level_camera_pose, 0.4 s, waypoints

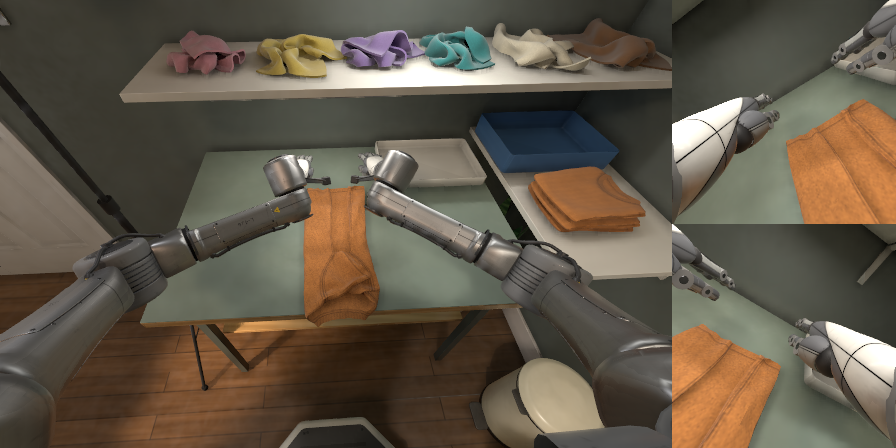R 87 590 640, -13 98 17, -3 -17 98, 40, tips 30 104 101, 29 155 105, 5 166 110, -19 156 105. L -81 591 629, 11 98 17, 7 17 -98, 40, tips 30 -104 101, 29 -155 105, 5 -166 110, -19 -156 105. Base. Camera 1443, 0 76 65, 100 0 0
R522648410487598517497483598040t500500500i500500500m500500500r500500500 L480648407511598517507517402040t500500500i500500500m500500500r500500500 B500500500

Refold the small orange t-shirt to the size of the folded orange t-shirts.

R519642416486599506495493600040 L482642413513599507506506400040
